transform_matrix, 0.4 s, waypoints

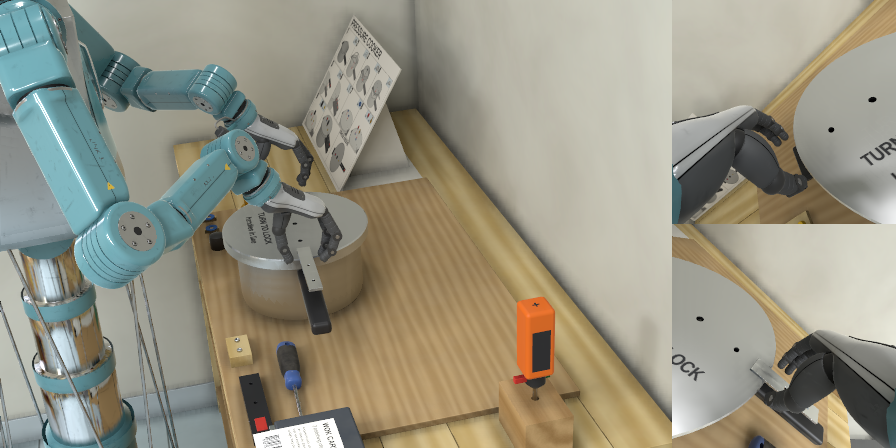R 394 -232 163, -1 2 -100, 99 -14 -1, 41, tips 15 19 125, 21 75 126, 4 75 125. L 435 40 166, 0 3 -100, -100 7 1, 60, tips 15 -9 124, 21 -84 125, 4 -84 125. Base. Camera 15 -1675 994, 26 85 -46, 94 -32 -7
right matrix: 0.142 0.990 -0.009 0.394 0.990 -0.142 0.015 -0.232 0.014 -0.011 -1.000 0.163; gripper: 0.041; thumb: 0.015 0.019 0.125; index: 0.021 0.075 0.126; middle: 0.004 0.075 0.125
left matrix: -0.069 -0.998 -0.005 0.435 -0.997 0.069 0.027 0.040 -0.026 0.007 -1.000 0.166; gripper: 0.060; thumb: 0.015 -0.009 0.124; index: 0.021 -0.084 0.125; middle: 0.004 -0.084 0.125
base: 0.000 0.000 0.000

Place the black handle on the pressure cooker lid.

right matrix: 0.119 0.993 -0.001 0.394 0.993 -0.119 0.004 -0.233 0.004 -0.001 -1.000 0.203; middle: 0.004 0.076 0.125
left matrix: -0.069 -0.998 -0.005 0.433 -0.997 0.069 0.027 0.064 -0.026 0.007 -1.000 0.204
